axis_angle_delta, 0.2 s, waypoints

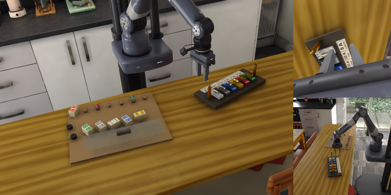R 495 177 102, 1 0 -100, -98 -22 -1, 37. Base. Camera 1523 -341 823, -79 20 -58, 30 95 -9

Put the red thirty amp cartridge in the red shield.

position: -0.9 -5.2 0.0; rotation: -0.25 -0.04 -0.97 2.1
base: 0.0 0.0 0.0
